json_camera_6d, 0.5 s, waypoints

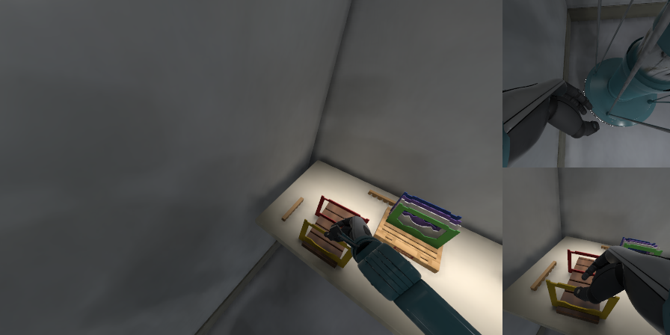R 234 183 547, -36 34 87, 74 -46 49, 9, tips 16 30 125, 15 64 125, 7 43 74. L -243 680 458, 20 98 2, -25 7 -97, 26, tips 15 -26 124, 22 -67 125, 4 -67 125. Base. Camera 1425, 0 -75 -66
{"right": {"position": [0.234, 0.183, 0.547], "rotation": [-0.564, -0.821, 0.088, 0.744, -0.459, 0.485], "gripper": 0.009, "thumb": [0.016, 0.030, 0.125], "index": [0.015, 0.064, 0.125], "middle": [0.007, 0.043, 0.074]}, "left": {"position": [-0.243, 0.680, 0.458], "rotation": [0.948, -0.184, -0.260, -0.252, 0.069, -0.965], "gripper": 0.026, "thumb": [0.015, -0.026, 0.124], "index": [0.022, -0.067, 0.125], "middle": [0.004, -0.067, 0.125]}, "base": [0.000, 0.000, 0.000]}

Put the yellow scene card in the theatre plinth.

{"right": {"position": [0.234, 0.194, 0.556], "rotation": [-0.569, -0.819, 0.078, 0.734, -0.462, 0.498], "gripper": 0.002, "thumb": [0.015, 0.035, 0.125], "index": [0.015, 0.059, 0.125], "middle": [0.007, 0.043, 0.074]}, "left": {"position": [-0.243, 0.680, 0.458], "rotation": [0.948, -0.184, -0.260, -0.252, 0.069, -0.965], "gripper": 0.026, "thumb": [0.015, -0.026, 0.125], "index": [0.022, -0.067, 0.126], "middle": [0.004, -0.067, 0.125]}, "base": [0.000, 0.000, 0.000]}
